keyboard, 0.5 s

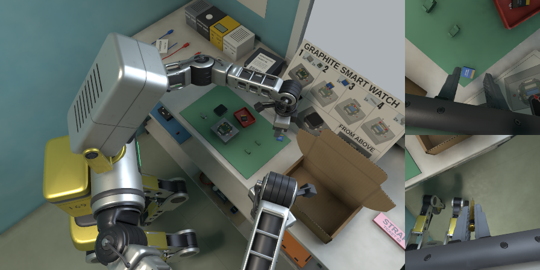R 120 787 210, 1 100 1, 50 0 -86, 8. L 222 960 576, -1 100 0, 26 0 97, 40. Base. Camera 1017, -4 86 50, 100 5 0

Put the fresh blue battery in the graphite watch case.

R> x8 L> d11 f19 s8 e2
